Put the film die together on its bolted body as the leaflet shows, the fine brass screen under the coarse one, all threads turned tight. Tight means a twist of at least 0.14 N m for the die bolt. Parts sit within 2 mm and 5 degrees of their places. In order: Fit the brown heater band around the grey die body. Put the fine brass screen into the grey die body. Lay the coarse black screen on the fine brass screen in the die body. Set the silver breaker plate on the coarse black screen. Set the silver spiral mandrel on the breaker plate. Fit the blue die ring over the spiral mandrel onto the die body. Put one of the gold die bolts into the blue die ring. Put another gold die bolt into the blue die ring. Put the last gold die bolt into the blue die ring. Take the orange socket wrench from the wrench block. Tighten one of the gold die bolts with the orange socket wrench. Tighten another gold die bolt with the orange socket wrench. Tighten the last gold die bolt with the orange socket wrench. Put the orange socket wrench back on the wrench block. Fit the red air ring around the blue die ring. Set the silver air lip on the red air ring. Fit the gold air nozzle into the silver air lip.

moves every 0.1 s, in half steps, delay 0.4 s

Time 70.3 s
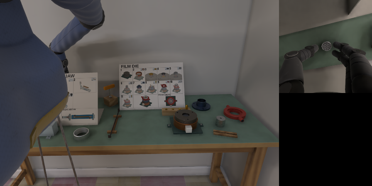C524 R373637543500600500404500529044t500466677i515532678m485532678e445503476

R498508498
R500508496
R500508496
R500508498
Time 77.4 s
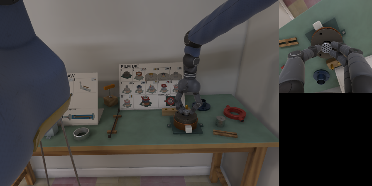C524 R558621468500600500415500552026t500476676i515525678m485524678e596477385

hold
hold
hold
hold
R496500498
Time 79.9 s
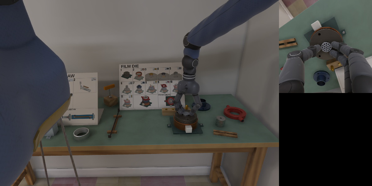C524 R557623469500600500415500553031t500473677i515527678m485526678e596478386

R498474498
R496470498
R496474498
R498484500
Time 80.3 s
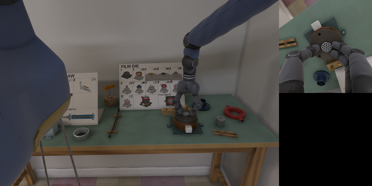C524 R557622469500600500415500553037t500469677i515529678m485529678e596478385

hold
hold
hold
hold
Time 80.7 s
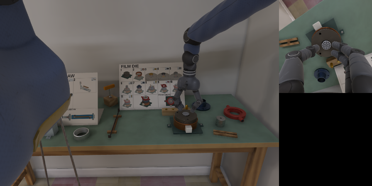C524 R557618469500600500415500553038t500469677i515529678m485530678e596476383

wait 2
R496496496
hold
R498496498
hold
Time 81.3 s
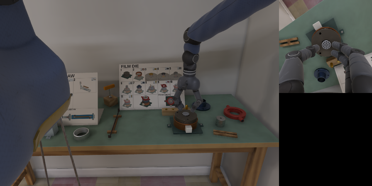C524 R557618469500600500415500553038t500469677i515529678m485530678e596476384

hold
R520498498500492500500t500493500i500507500m500506500e500492498
R545500496500486500500t500491500i500509500m500509500e503490490
R569502496500480500500
R585504495500474500500
R595502496502470500500e509520469
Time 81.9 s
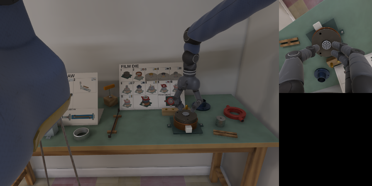C524 R558618468500600500415500552038t500469677i515529678m485530678e597476383

R599502497502470498500
R599504495500470498500
R593504498500470498500
R581510497500474498500
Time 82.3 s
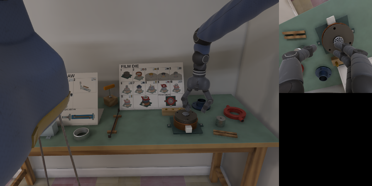C524 R574619468500600500407500537055t500461677i515538678m485538678e598476377

R566514498500478498500
R538520497500486498500e494506518
R514524497502494498500e496510520
R500514498e497508512
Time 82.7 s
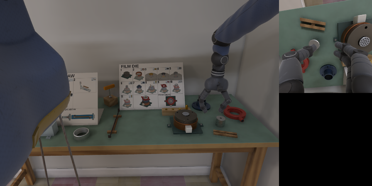C524 R596621468500600500401500515055t500460677i515538678m485539678e599478375

hold
hold
R498496498500500500500
hold
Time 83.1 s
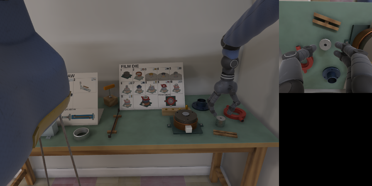C524 R604626468500600500400500506055t500460677i515538678m485539678e598479377

R498500498
R498518498
R498534500
R498536500
